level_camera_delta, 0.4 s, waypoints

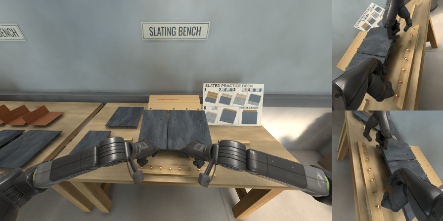R 109 469 287, 4 99 16, -68 -9 73, 12, tips 17 27 106, 17 65 108, 6 43 74, -10 40 66, -22 39 59. L -76 469 293, -2 99 15, -73 9 -68, 13, tips 17 -27 107, 17 -65 108, 7 -44 74, -10 -40 65, -21 -39 59. Base. Head 3 28. Camera 1330, 0 56 83, 100 1 0

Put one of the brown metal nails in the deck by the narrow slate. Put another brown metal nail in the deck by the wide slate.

R500528493502526503498t500502500i500500500m500500501r500501500l500500500 L500528493501476498499t501498500i500500500m499500500r500500501l500500500 B500500500
